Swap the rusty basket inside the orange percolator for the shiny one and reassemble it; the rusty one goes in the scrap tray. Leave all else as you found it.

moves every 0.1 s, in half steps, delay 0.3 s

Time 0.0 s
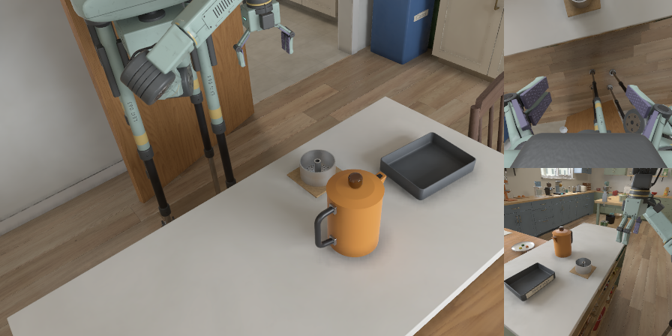C542 R492647524500600500409500458120e427626475

hold
R500494500
R500480500e500482500
R500464500e500464500
R500456500e500454500
R500462500e500458498
R500472500e500470498
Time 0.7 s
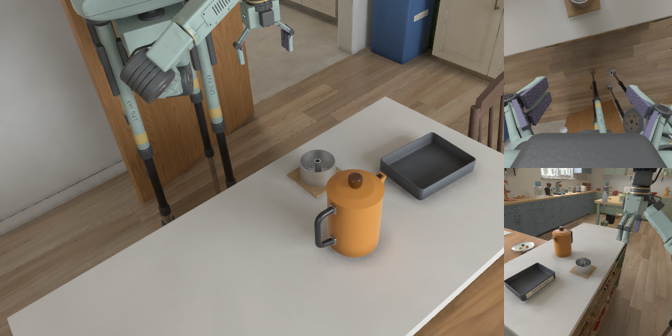C542 R492644524500600500409500458120e427625475

Re500486500
hold
hold
hold
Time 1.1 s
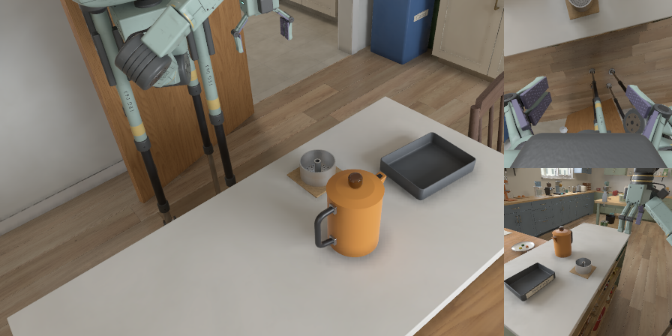C542 R492637524500600500409500458120e427616475

hold
B502501500
B509507501
B520517503
B530526505
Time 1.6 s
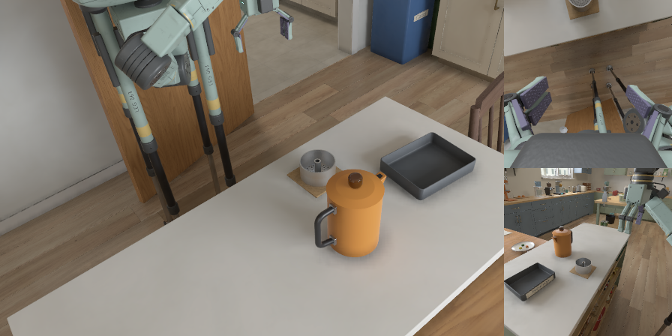C542 R492637524500600500409500458120e427616475

B535531506
B533529505
B524521504
B512510502
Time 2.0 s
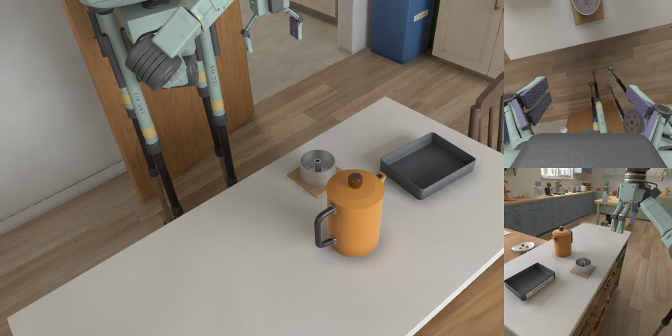C542 R501637521500600500409500458120e437616471

hold
hold
hold
hold
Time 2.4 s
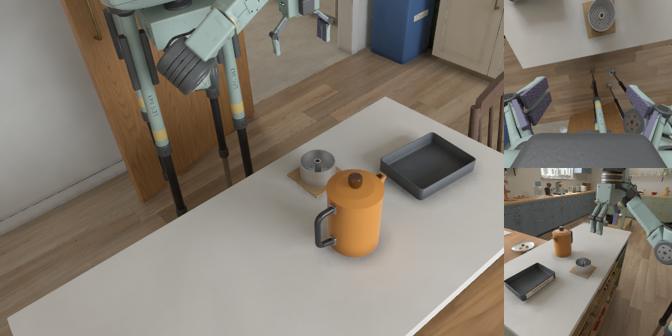C542 R516637516500600500410500457120e452616466

hold
hold
R505502476500502500460
R512506448500502500460
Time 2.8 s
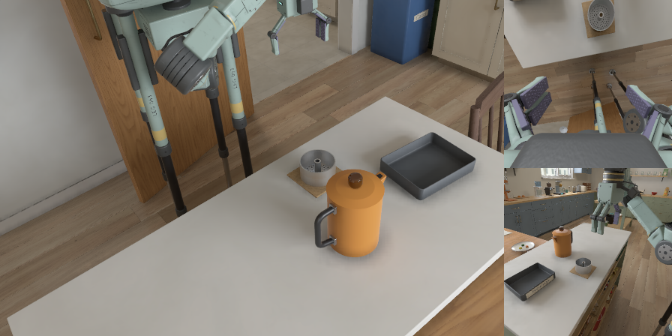C542 R514637516500600500410500457120e451616466

R517510421500504500460
R522512401500504500460e478522487
R524512393500506500460e472512491
R524512391498506500460e476506495
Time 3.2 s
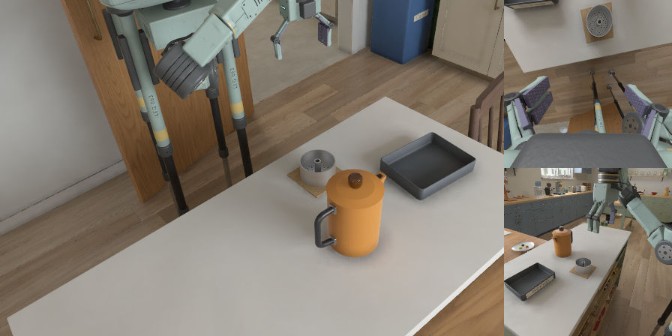C542 R516638509500600500409500458114e450618465

R524512391498504500460e484504497
R524512391498504500462e492506498
R524510393498506498500e498508496
R524510395498506498500e506506496
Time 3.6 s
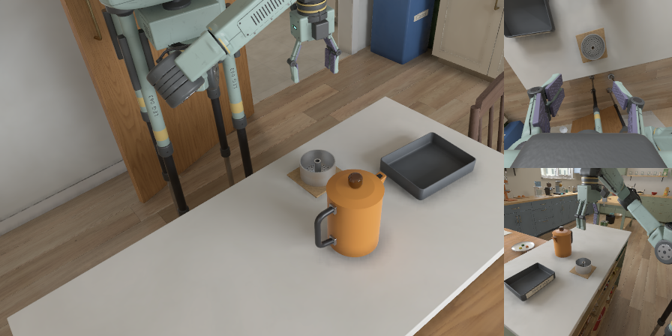C542 R521640487500600501408500461079e446622462

R524512391498506500500e514506499
R524514391498504500500e522506499
R524512391498504498500
R524512393496504498500
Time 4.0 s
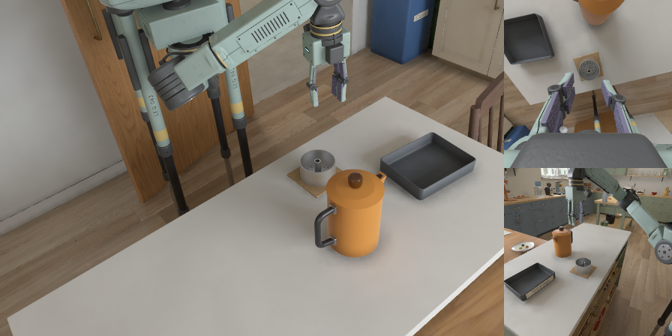C542 R526643464500600501406500465046e446623462

R526514391496506500500
R526516395498506500500
R522524411
R517530433496500498500
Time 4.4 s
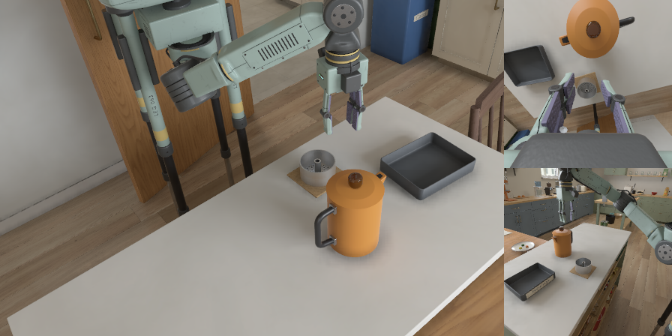C542 R531645441500600501405500468046e452625461

R510524462
R505516486
hold
hold
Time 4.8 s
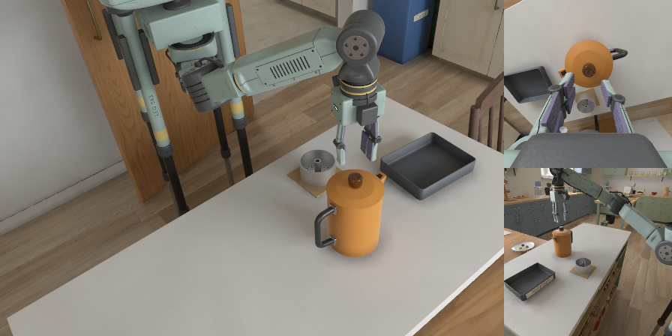C542 R535651424500600501405500470046e463627462

hold
hold
R500522496
R498544494
R498558496
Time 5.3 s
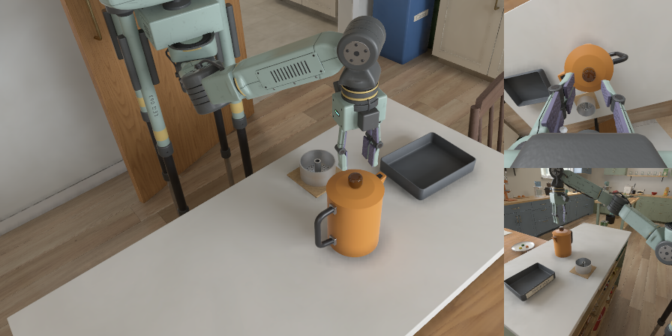C542 R535652423500600500405500470046e463628462

R500554500
R500540500
R500522500
hold
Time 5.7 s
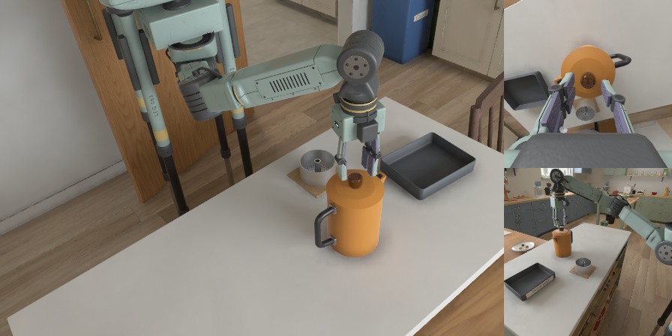C542 R535660422500600500405500470046e460632460

hold
hold
R500500500500500500460
R500500500500500500460
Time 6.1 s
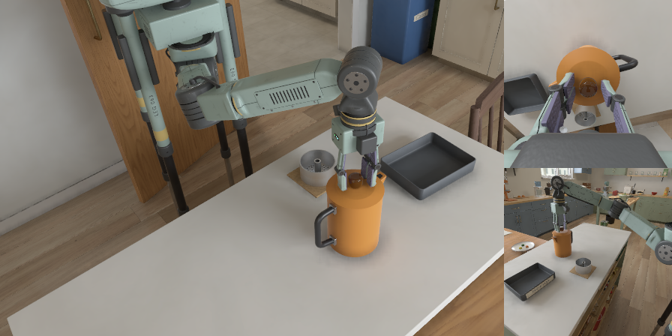C542 R535665422500600500405500470046e458635458

R500500500500500500460
R500500500500500500460
hold
hold
hold
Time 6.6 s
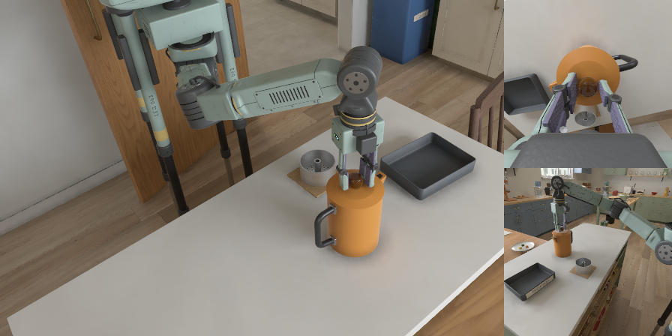C542 R535665422500600500405500470034e458635458

hold
hold
hold
R498484500
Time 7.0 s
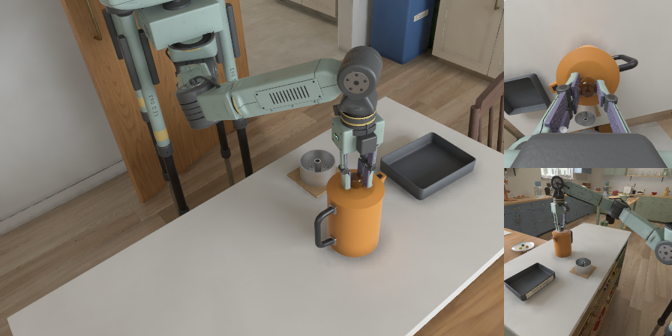C542 R535665422500600500405500470028e458635458

R494466504
R469458517
R439464528e432474499
R412480537e396472502
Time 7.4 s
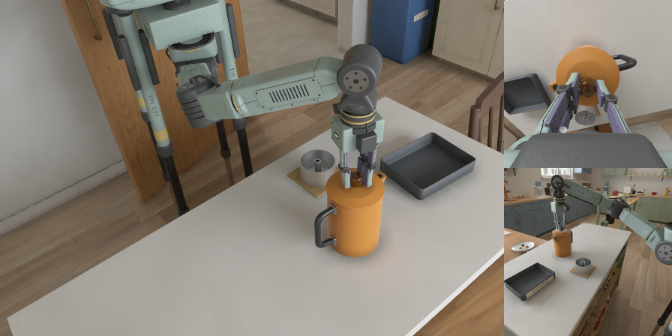C542 R535663422500600500405500470028e458634459

R402492544e384480505
R400500548e388498506
R398504548
R400516546
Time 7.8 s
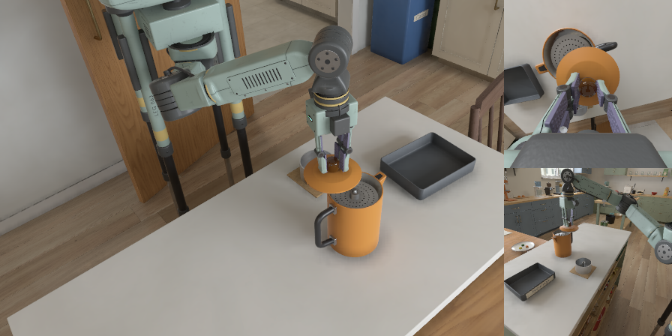C542 R521658429501600499405500470028e445629459

R406532542e397508526
R425560535e405506530
R443584528e425522521
R467602517e450542506
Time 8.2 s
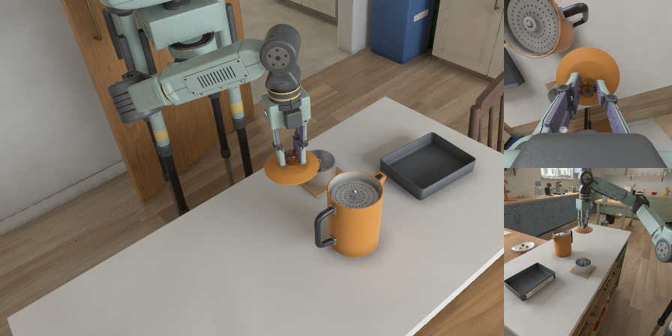C542 R501660438501600499405500470028e421630461

R484610507
R494608504
R498604502
R500592500
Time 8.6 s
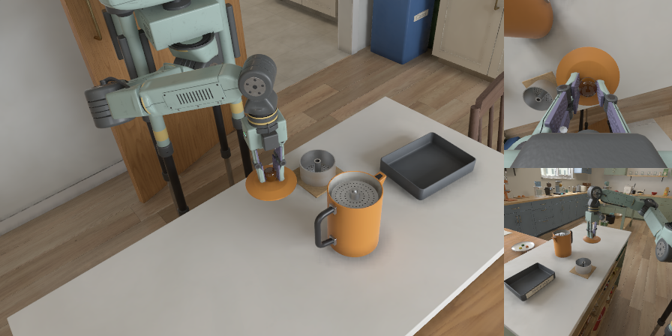C542 R490678443500600500405500470028e405635465

R500570500
R500542500
R500520502
R500506500
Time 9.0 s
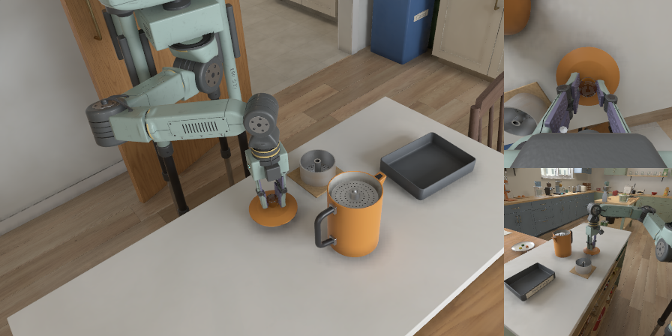C542 R490699443500600500405500470028e402645464

hold
hold
hold
R500500500500500500518
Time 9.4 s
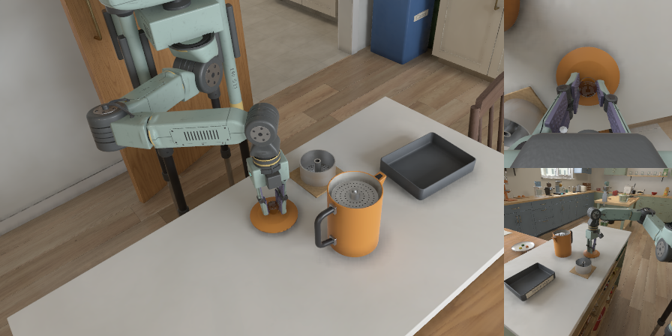C542 R490703444500600500405500470028e402649463

hold
hold
hold
hold
hold
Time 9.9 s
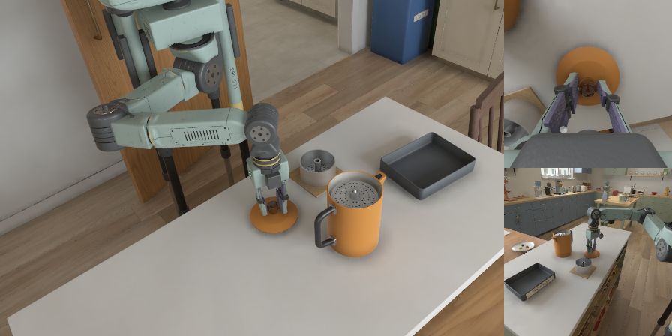C542 R490703443500600500405500470037e402649463

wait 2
R500476500500500500490
R500448500
R500418500
R502402500
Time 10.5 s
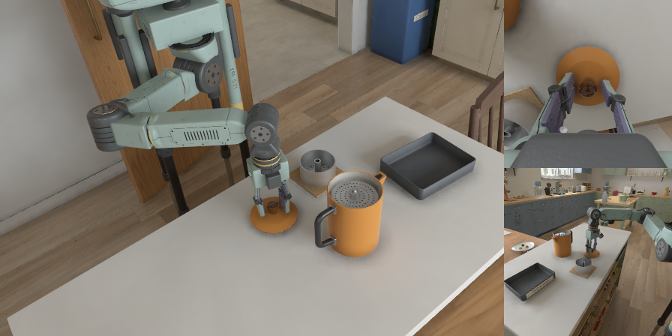C542 R490703444500600500405500470046e402649463

R506394496
R516396493
R535406483
R555420476
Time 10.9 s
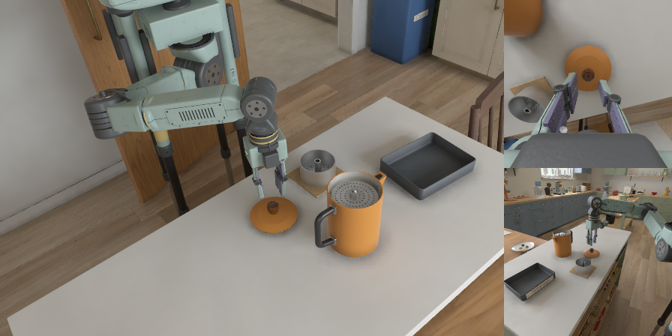C542 R490685443500600500405500470036e403641465

R575442465
R590468460
R596486454
R600494452
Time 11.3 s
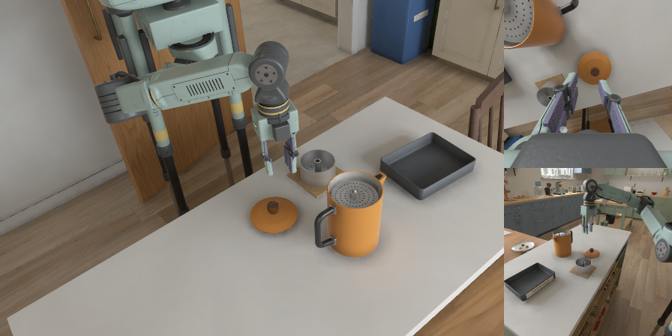C542 R499666439500600500405500470036e413631464

R600498452
R598500454
R584510461
R565522471
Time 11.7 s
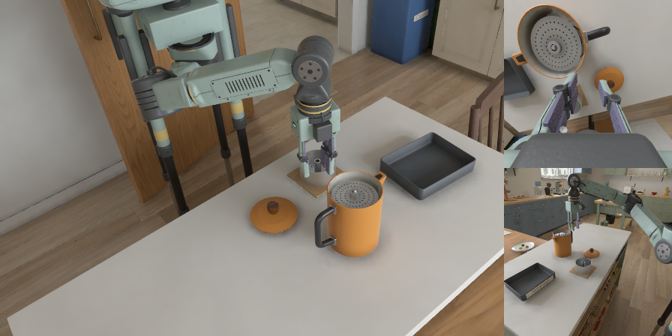C542 R519662430500600501405500470036e435628460

R535524481
R512518490
hold
R500504500
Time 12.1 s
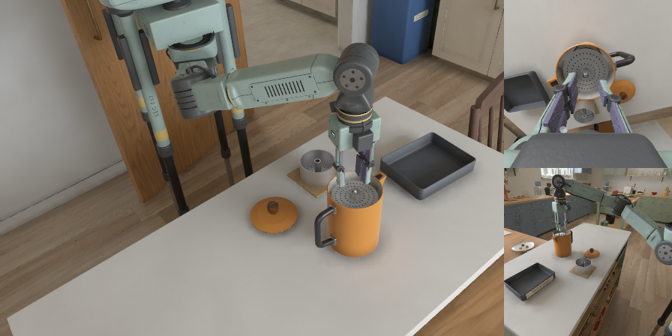C542 R535665423500600501405500470036e456630460

hold
hold
R500524500
R500542500
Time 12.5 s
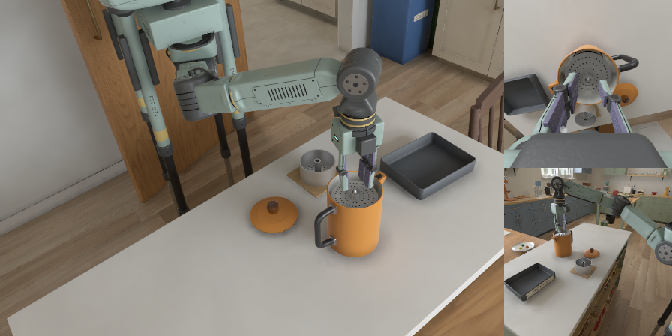C542 R535666423500600500405500470036e457631460

R500540498
R500524500
R498510500
hold
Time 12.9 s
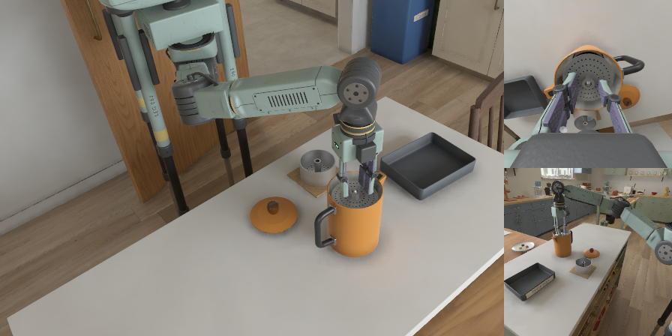C542 R535672422500600500405500470036e456633459

hold
hold
R500500500500500500464
hold
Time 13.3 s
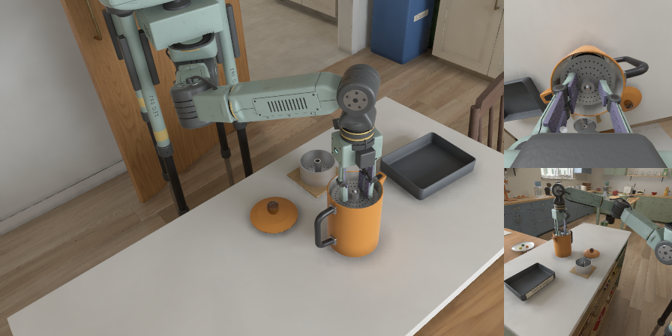C542 R535674422500600500405500470036e455634458

hold
hold
hold
hold
hold
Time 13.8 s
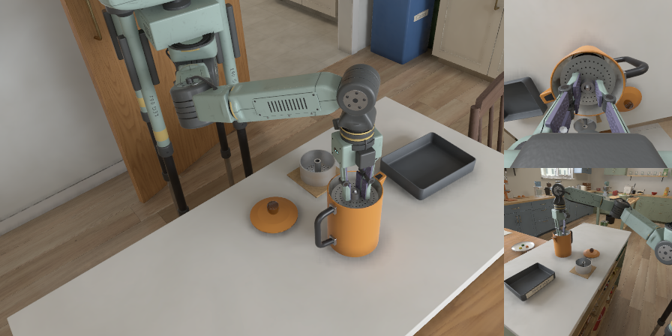C542 R535674422500600500405500470021e455634458

hold
hold
hold
R500480500
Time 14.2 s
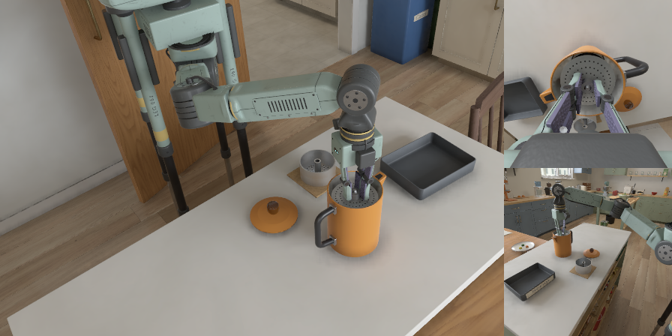C542 R535674422500600500405500470020e455635458

R498462500
R482446495
R460446488
R429460475
R405484468
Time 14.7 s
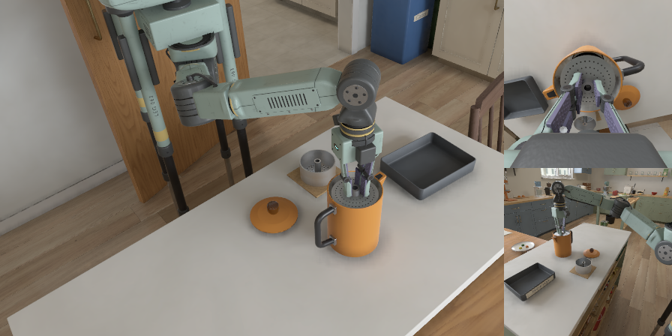C542 R535670422500600500405500470019e455633459

R389498464
R387504463
R393510464
R395522464
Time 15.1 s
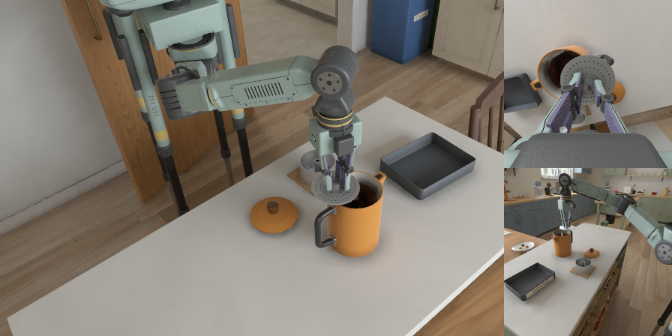C542 R521662418500600499405500470019e446629459

R409550470
R429578477
R457600486
R478610493
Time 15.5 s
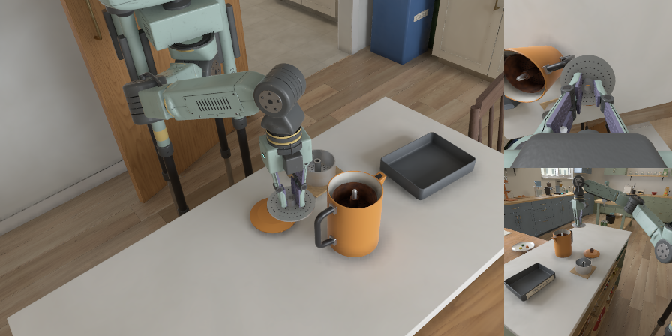C542 R498664410501600500405500470019e427631460

R492616498
R498614498
R502598500
R500578502
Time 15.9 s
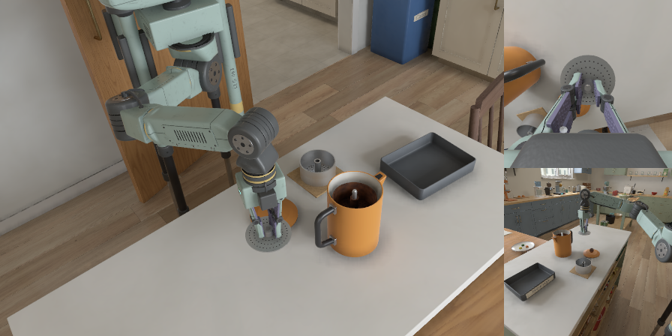C542 R488684407500600500405500470019e416641459

R500546500
R500522500
R500508500
hold
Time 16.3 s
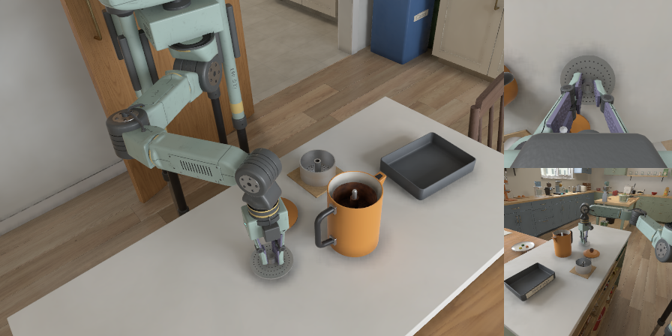C542 R487705407500600500405500470019e413652458

hold
R500502500500500500517
hold
hold
hold
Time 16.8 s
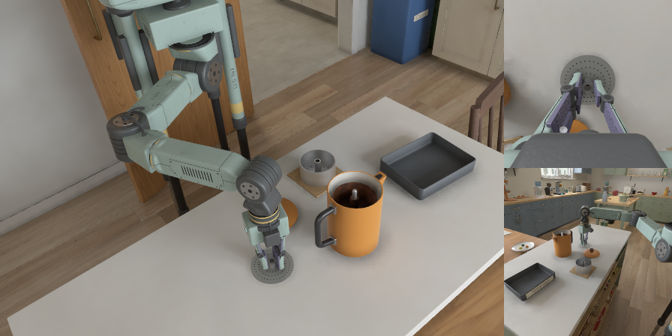C542 R487708407500600500405500470019e413653458

hold
hold
hold
hold
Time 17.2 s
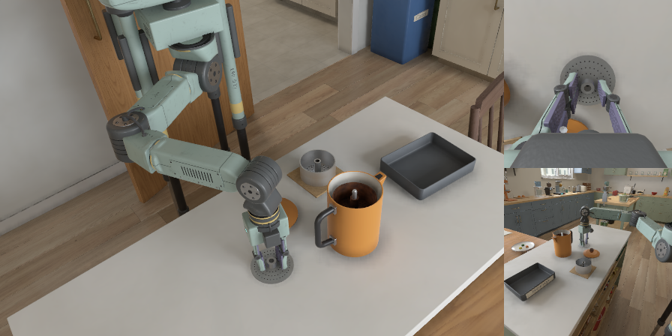C542 R487708407500600500405500470037e413653458

R500472500500500500496
R500444500
R500412500
R500398500
R502388500
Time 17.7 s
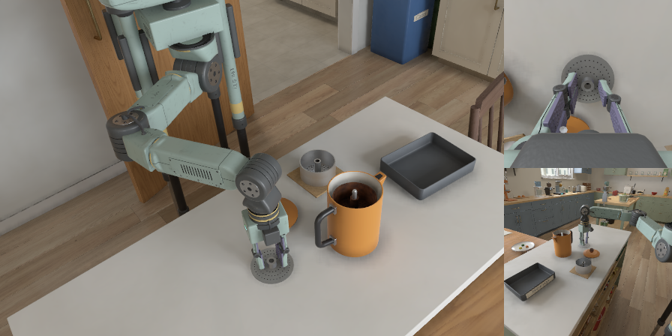C542 R487705407500600500405500470034e413652458

R510386502
R530392509
R549408516
R573432523
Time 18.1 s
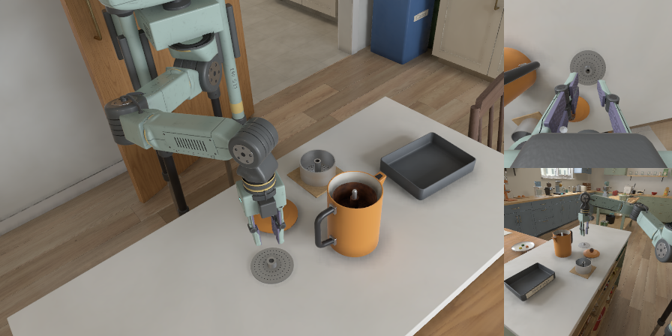C542 R488683407500600500405500470033e415642459

R593454532
R603478534
R607490534
R611496536
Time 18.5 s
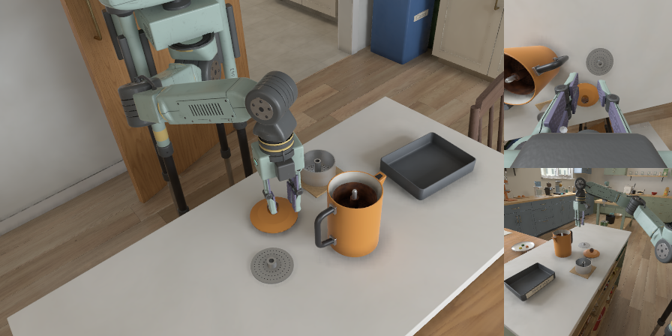C542 R500665411500600500405500470033e426632459

R605498534
R591508530
R573518525
R539520514
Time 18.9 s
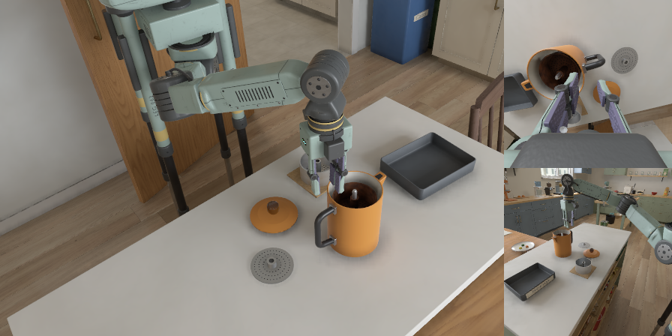C542 R522663418500600500405500470033e445630459

R514514505
R500508500
hold
hold
